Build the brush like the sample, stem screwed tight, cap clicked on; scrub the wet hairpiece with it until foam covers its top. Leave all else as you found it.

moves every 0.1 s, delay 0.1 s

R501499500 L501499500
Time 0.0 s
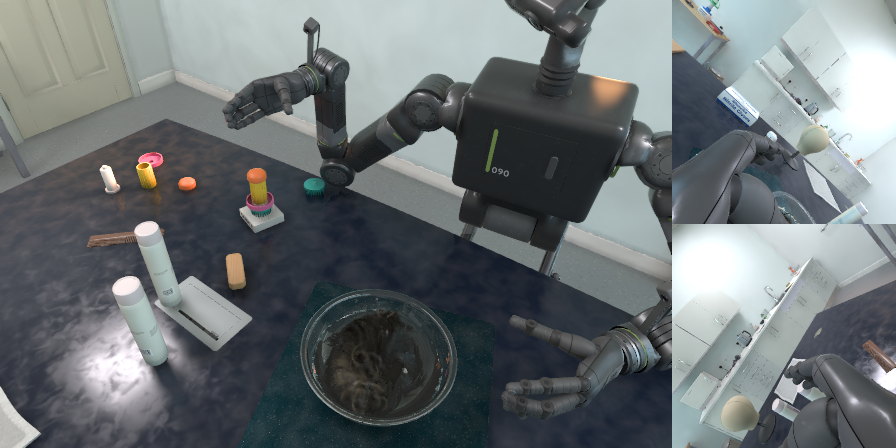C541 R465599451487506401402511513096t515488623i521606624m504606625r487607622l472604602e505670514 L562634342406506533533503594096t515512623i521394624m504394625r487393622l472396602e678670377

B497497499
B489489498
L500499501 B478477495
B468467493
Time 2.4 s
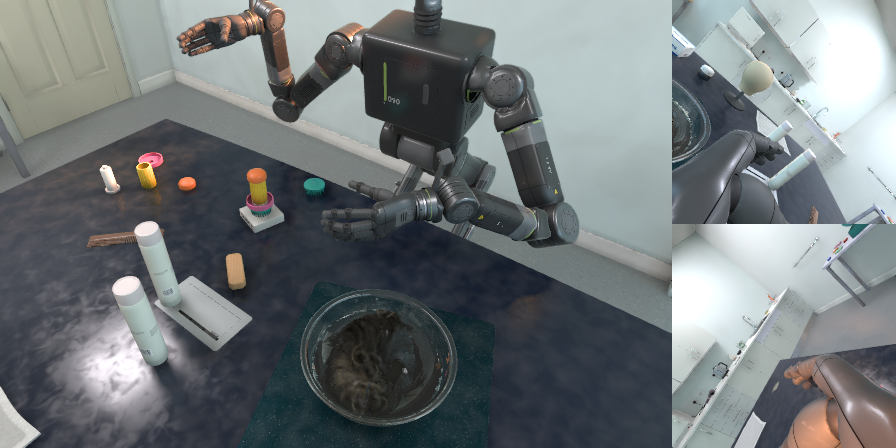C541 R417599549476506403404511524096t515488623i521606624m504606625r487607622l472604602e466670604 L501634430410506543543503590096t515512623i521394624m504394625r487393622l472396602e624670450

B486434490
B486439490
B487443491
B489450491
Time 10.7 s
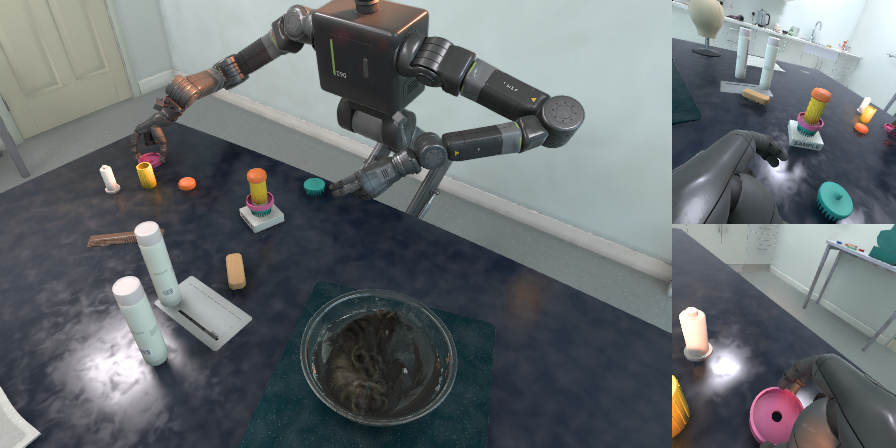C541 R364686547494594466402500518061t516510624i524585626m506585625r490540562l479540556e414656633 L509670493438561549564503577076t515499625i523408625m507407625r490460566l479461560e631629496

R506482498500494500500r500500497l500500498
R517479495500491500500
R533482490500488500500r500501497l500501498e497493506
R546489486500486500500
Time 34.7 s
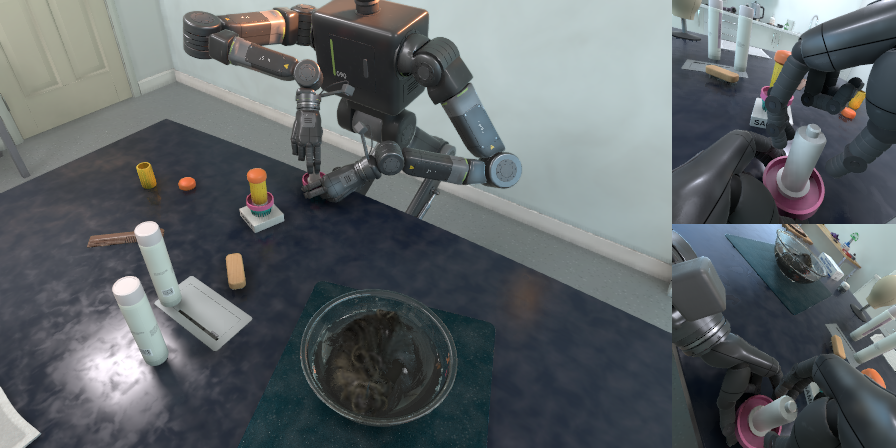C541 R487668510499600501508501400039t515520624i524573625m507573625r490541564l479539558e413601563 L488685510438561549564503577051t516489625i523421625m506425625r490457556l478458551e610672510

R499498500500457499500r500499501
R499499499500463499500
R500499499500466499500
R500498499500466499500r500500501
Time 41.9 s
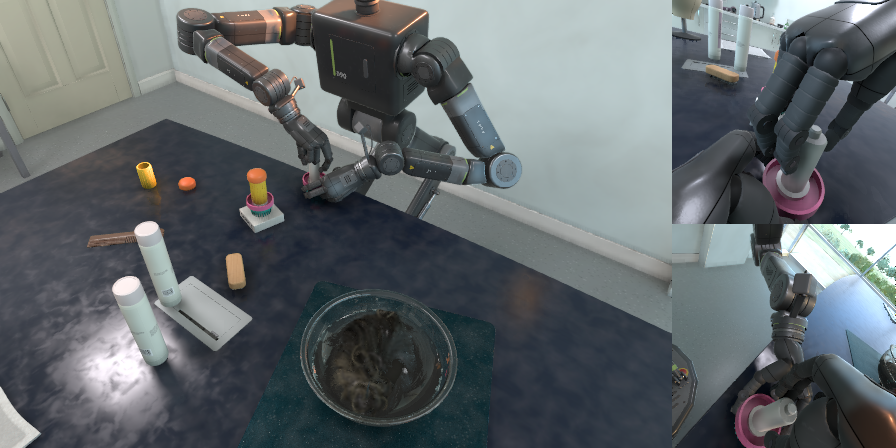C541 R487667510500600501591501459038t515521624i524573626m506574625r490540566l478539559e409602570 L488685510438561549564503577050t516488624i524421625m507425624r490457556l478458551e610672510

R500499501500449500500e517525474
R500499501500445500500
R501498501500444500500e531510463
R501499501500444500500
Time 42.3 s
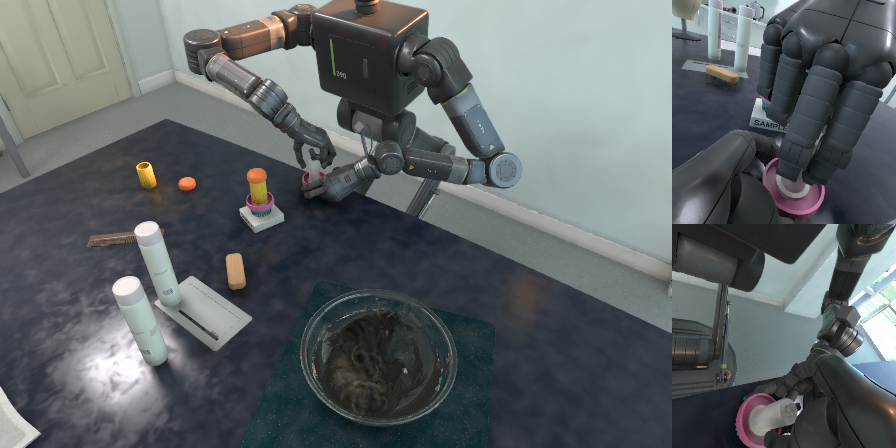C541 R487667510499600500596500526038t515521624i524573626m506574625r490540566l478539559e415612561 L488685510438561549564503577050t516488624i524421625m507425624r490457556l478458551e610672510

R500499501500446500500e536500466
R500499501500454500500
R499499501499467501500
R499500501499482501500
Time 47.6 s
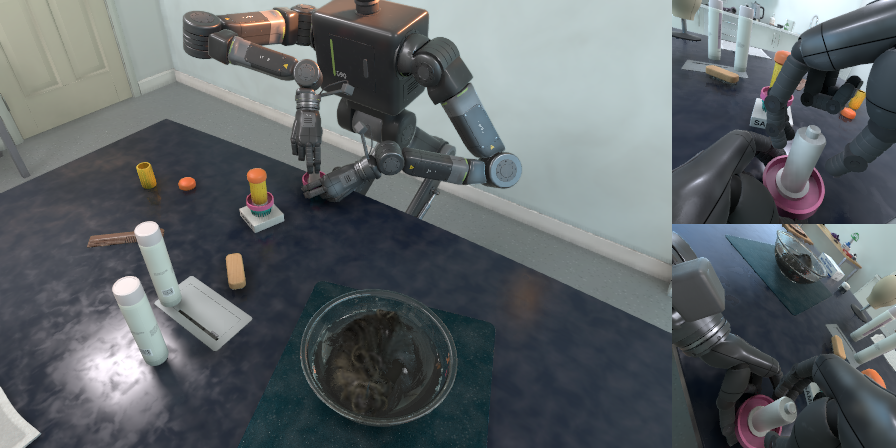C541 R488667510499600501508501400038t514520624i524573625m507573625r490541564l478540557e413601563 L488685510438561549564503577050t516488624i524421625m507425624r490457556l478458551e610672510

R499498500500457499500r500499501
R499499500500463499500l501500501
R500499500500466499500l501499501
R499498499499466499500e498512500
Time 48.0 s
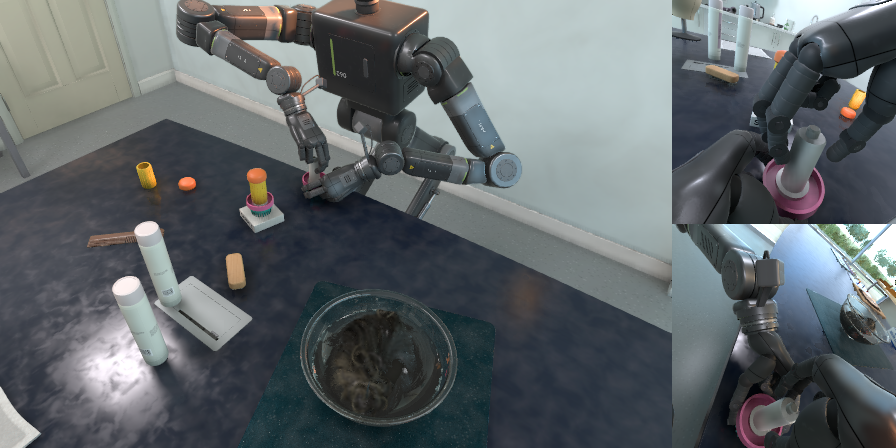C541 R487667511499600501564502423038t515520624i524573625m507573625r490540566l478540559e410596570 L488685510438561549564503577050t516488624i524421625m507425624r490457556l478458551e610672510

R500498500499465499500
R500499501500465500500
R500499501500459500500 Lt500489500
R500499501500452500500
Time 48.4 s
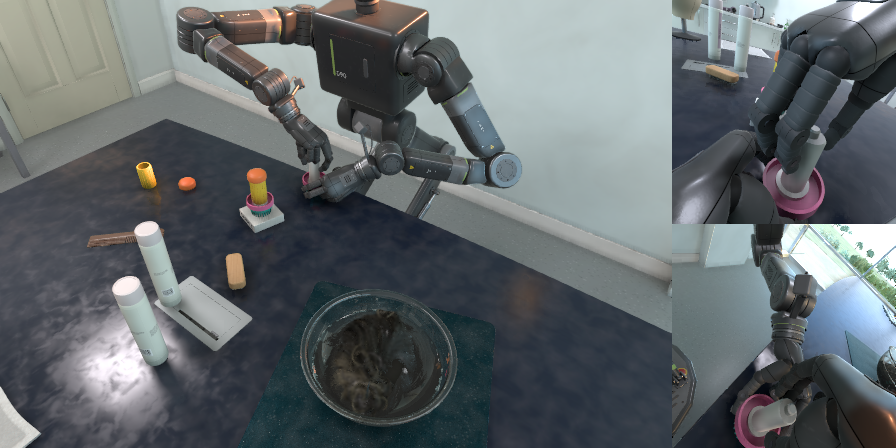C541 R487667510499600500591501459038t514520624i524573625m507573625r490540566l479539560e409603569 L488685510438561549564503577050t516488624i524421625m507425624r490457556l478458551e610672510

R500499501500447500500
R501499501500444500500e528515465
R501499501500443500500
R500498501500443500500e536501463
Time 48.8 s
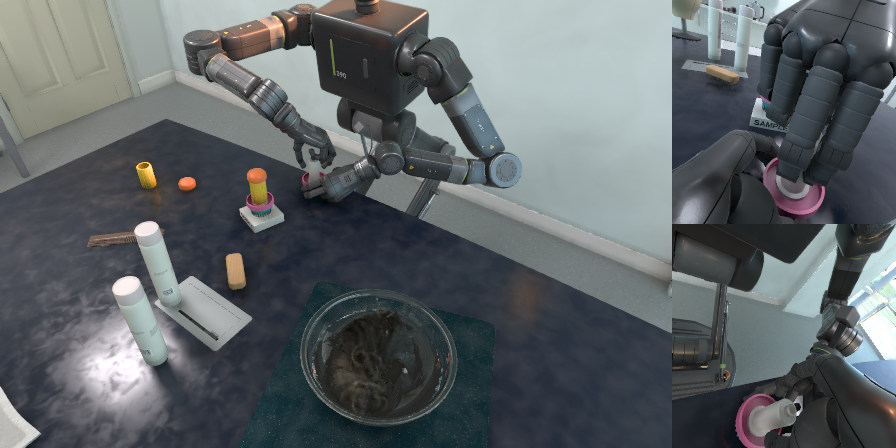C541 R487667510500600500597500526038t514520624i524573625m507573625r490540566l479539560e416613559 L487685510438561549564503577050t515488625i524421625m507425624r490457556l478458551e610672510

R500499501500450500500
R499499501500460501500
R499499501499475501500
hold
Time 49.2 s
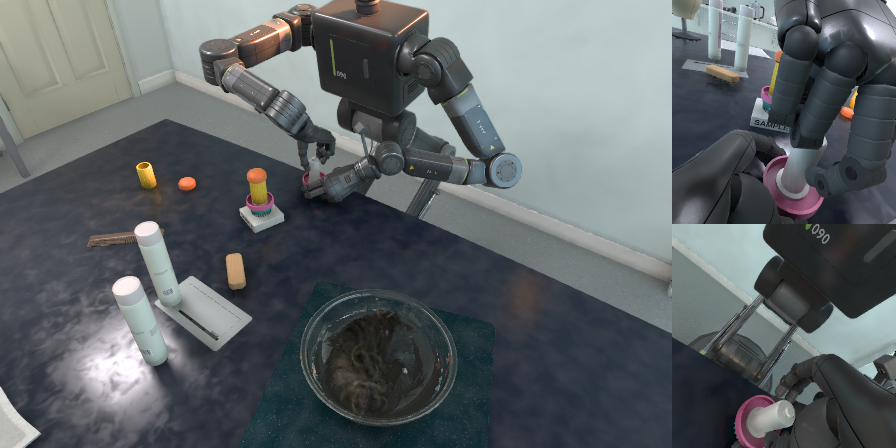C541 R488667510501600500559500581038t515520624i524573625m507573625r490540566l479539560e428614547 L488685510438561549564503577050t515488625i524421625m507425624r490457556l478458551e610672510

hold
hold
R500500501500500500500
hold
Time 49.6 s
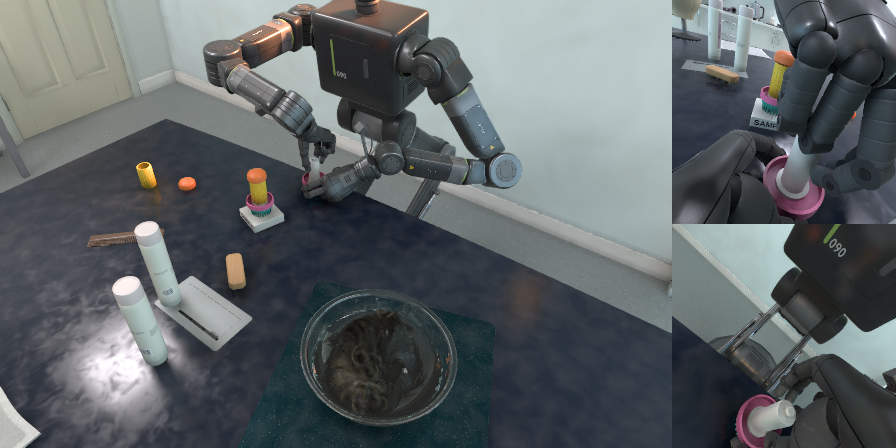C541 R487667510500600499551500586038t515520624i524573625m507573625r490540566l479539560e430614546 L488685510438561549564503577050t515488625i524421625m507425624r490457556l478458551e610672510

hold
hold
R500499501500501500500i500499500m500499500
R500499501500503500500t500506501i500494500m500493500
R500499501500509500500t500511501i500488500m500488500e495497504
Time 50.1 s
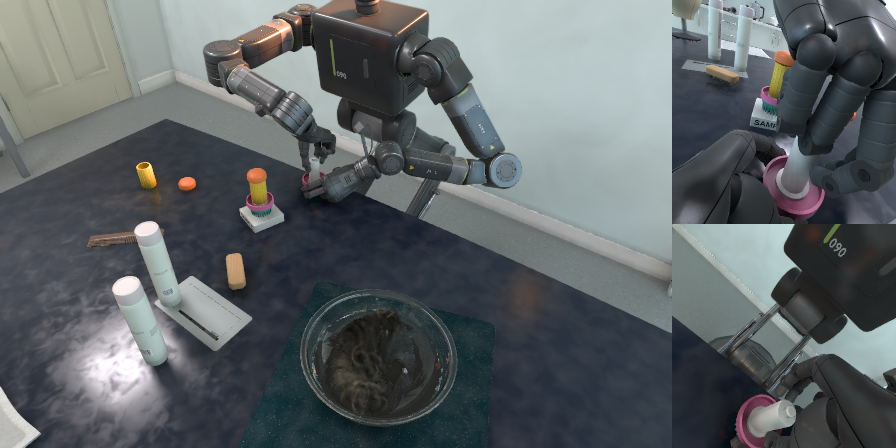C541 R487667510500600500551500586038t514520624i524573625m507573625r490540566l479539560e430614546 L488685510438561549564503577050t515488625i524421625m507425624r490457556l478458551e610672510

R500499501500518500500t500511500i500488500m500488500
R499499501500534500500i500495500m500494500
R499499502500547500500t501504499m499498499e468500528
R499499502499554500500t503511497i499496498m499494497r500500498l500501498
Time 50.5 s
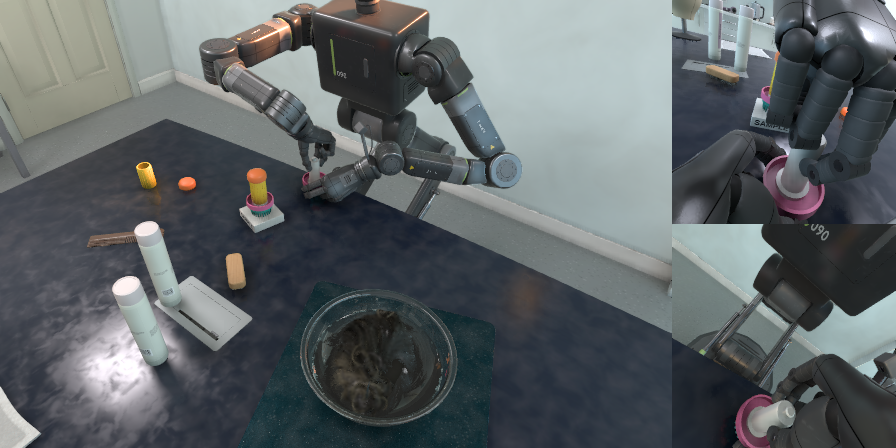C541 R488667510500600500570500571022t513527625i525563626m507564627r490540566l479539560e426614549 L488685510438561549564503577050t515488625i524421625m507424624r490457556l478458551e610672510

R499499501499557500500t504518494i498492497m499491495r500500497l501500497e466490537
R500499501500556500500t504520494i498491497m500490496r500500497l501500497
R500499501500555500500i498491497m500490496r500500497l501500497e477477532
R501499501499549499500i498490497r500500497e485466525
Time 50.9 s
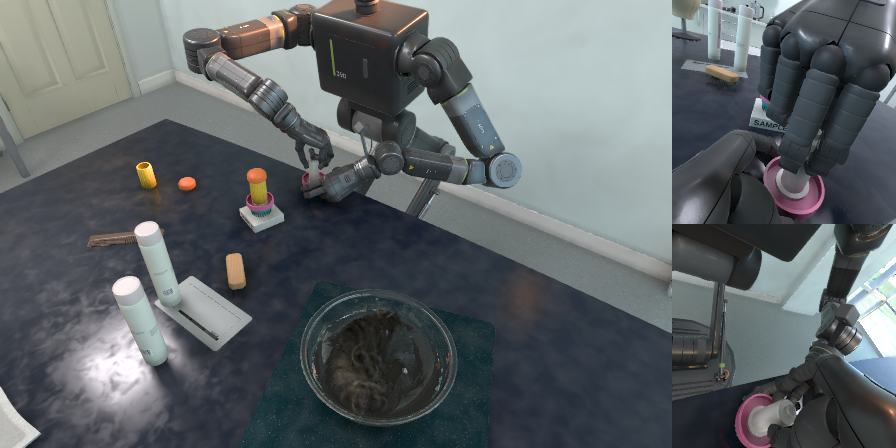C541 R487667510499600500600501505020t514529624i524563625m506564625r490540563l479539557e413611563 L487685510438561549564503577050t515488625i524421625m507424624r490457556l478458551e610672510

R500498501499542499500r500500497l500500498
R500499501499538500500r500500497l500500498
R500499502500536500500e502476505
R500499502500535500500r500501497l500501498e498499504
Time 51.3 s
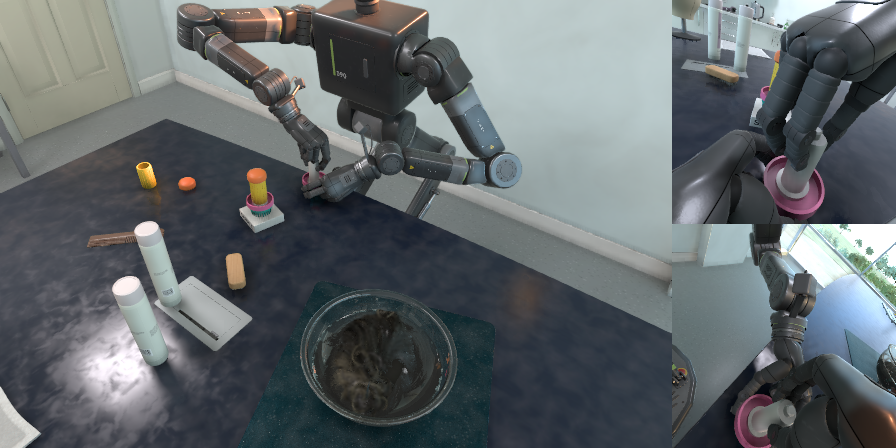C541 R487667510499600500585501448020t514529624i524563625m507564625r490540560l479539554e410598570 L488685510438561549564503577050t515488625i524421625m507424624r490457556l478458551e610672510

R500500501500534499500e493525503
R500500500500538500500e497532496
R499499500500544500500r500501499l500501499
R500498500499550500500
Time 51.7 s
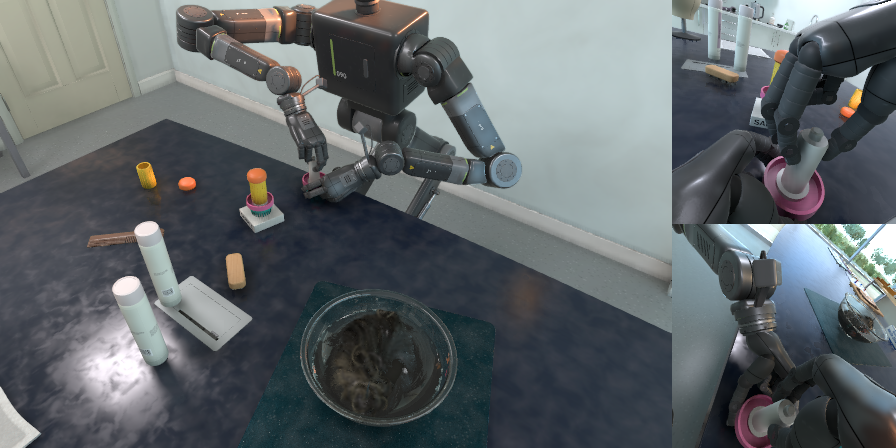C541 R487668511500600501552501415020t514529624i524563625m507564625r490541557l479540552e408602571 L488686510438561549564503577050t514488625i524421625m507424624r490457556l478458551e610672510

R500500500499553500500
R501500499500555501500r500501499l500501499e531507458
R500500500500556501500 Lt502489499m499504500
R500499500500557501500e543504457
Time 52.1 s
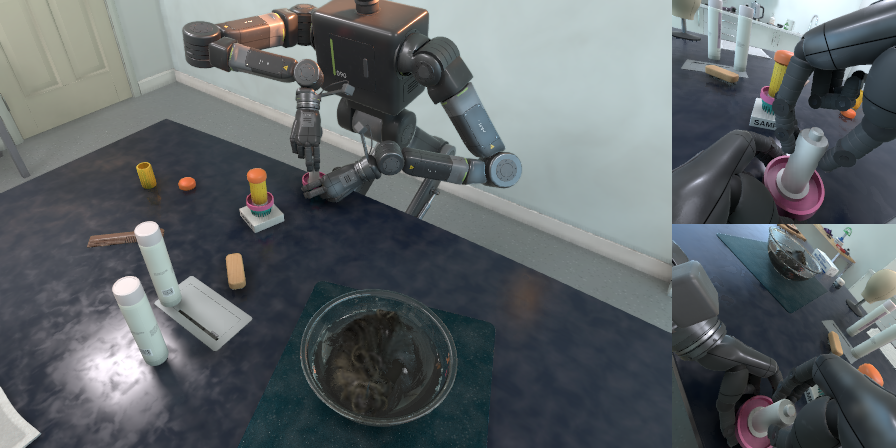C541 R487667510501600501485501401020t514529624i524563625m507564625r490541557l478541552e416608559 L488685510438561549564503577050t515488625i524421625m507424624r490457556l478458551e610672510

R500500501500558501500r499501499e546491460
R500500501501557501500e545491466
R499500501501557501500e538501474
R499499501501553500500e532501481
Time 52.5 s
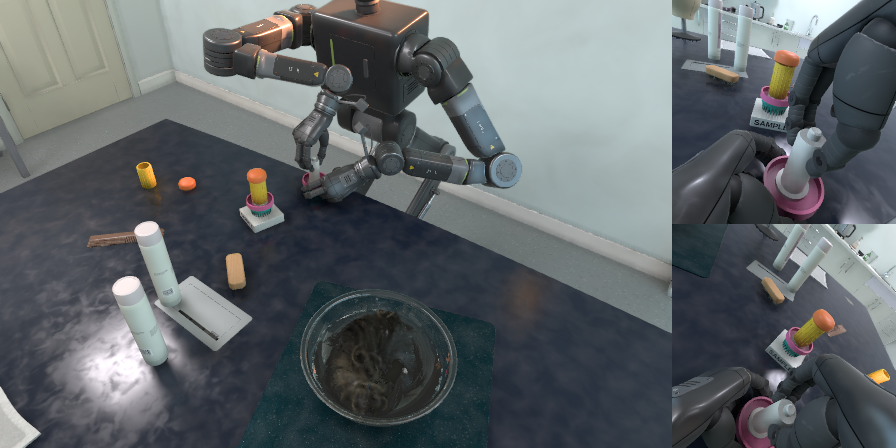C541 R488668510501600500420501439020t514529624i524563625m507564625r490542556l478542551e432607544 L488685510438561549564503577050t515488624i524421625m506424625r490457556l478458551e610672510

R499500501500544501500e525492486
R500500501500531501500t502512497i499494499m499494498e518489491
Rt500502500i500499500m500499500
R499499501500502500500t500499500i500501500m500501500
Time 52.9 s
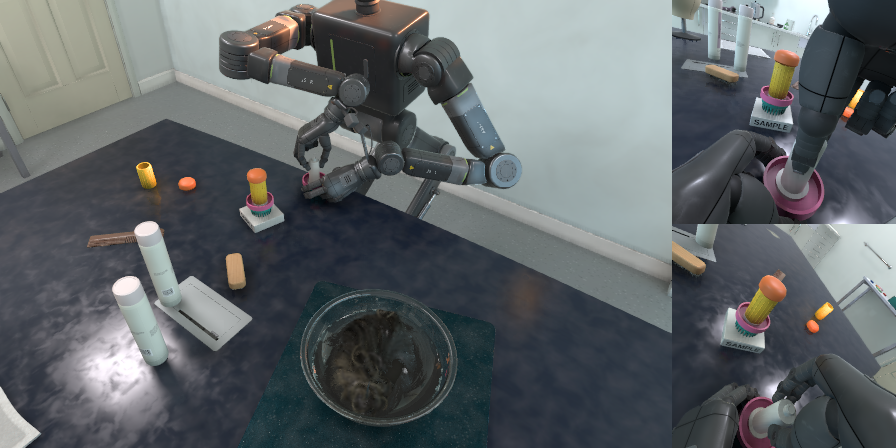C541 R487668510500600500400500495020t514529624i524563625m507564625r490543556l478542551e442606539 L488686510438561549564503577050t515488624i524421625m506424625r490457556l478458551e610672510

R499500501500490500500t500498500i500502500m500501500
R499499501500478500500t501498500i500502500m500502500
R500499501500462500500t500498500i500503500m500503500e481497510
R500499502500450500500t500493500i500507500m500508500r500499502l500499502e471506516
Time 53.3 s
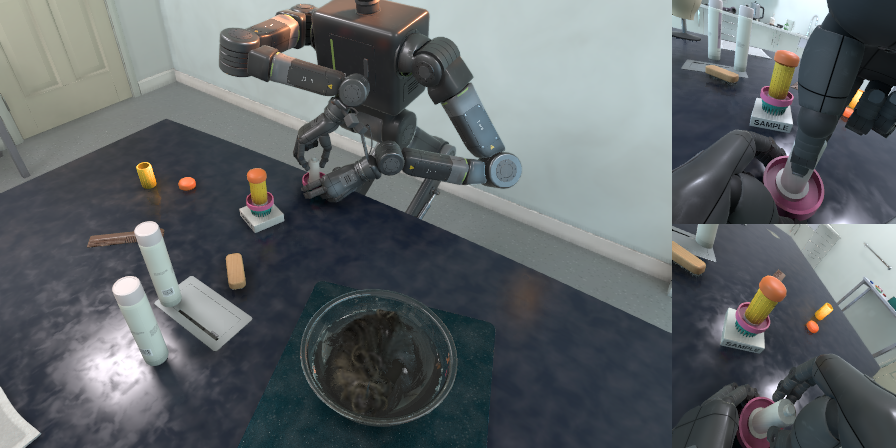C541 R487668510500600500401500486025t514526625i524565626m506566626r490543556l478542551e441604539 L488685510438561549564503577050t515488625i524421625m506424625r490457556l478458551e610672510

R500499502500445499500t501494500i500507500r500499503e464508522
R499499501500444500500t501496500r500498507l501498505
R500498500499444500500l501499503
R500498501499443500500l501498504e460489539
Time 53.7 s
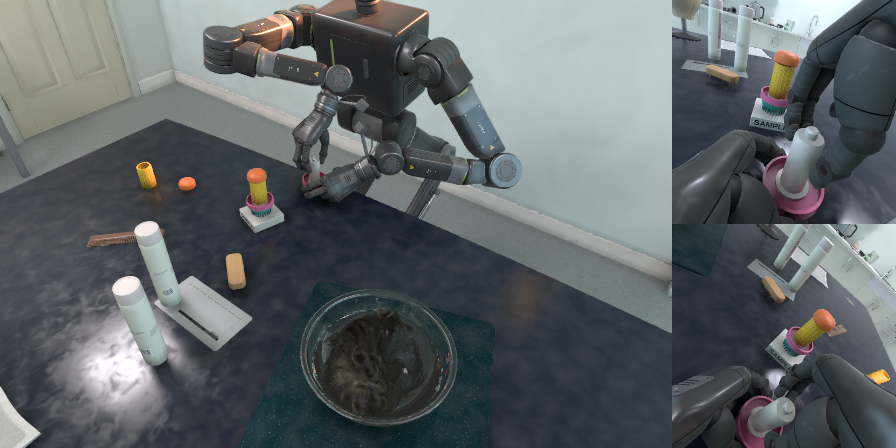C541 R487668510500600501434501425038t515520625i524572626m507573626r490541559l478541554e428605547 L488685510438561549564503577050t515488625i524421625m506424625r490457556l478458551e610672510

R500499502500443499500i499501500r500500502l501499503
R499499501500444500500r500500502e466491542
R499499501500446499500r500500502l500500502
R500498501500449499500r500500502
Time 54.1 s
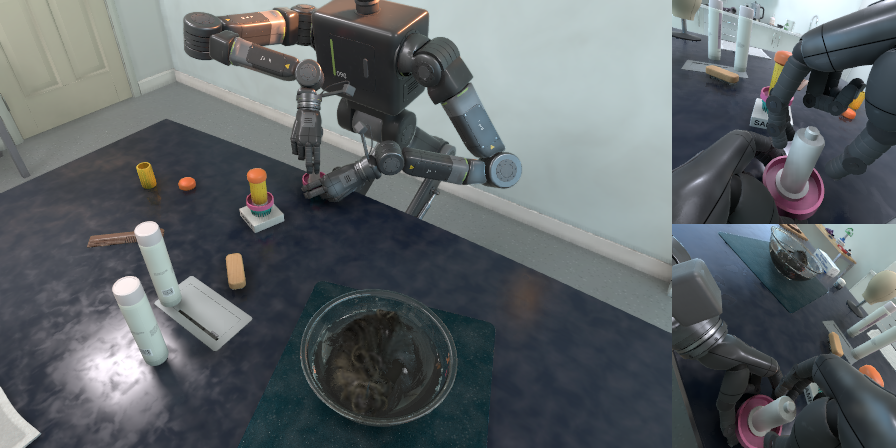C541 R487668510499600501504501400039t515520625i524573626m507574626r490540564l479539558e414602562 L488685510438561549564503577050t515488625i524421625m506424625r490457556l478458551e610672510

R500498500500456499500
R500499500500463499500
R499499499500466499500
R499499499500466499500
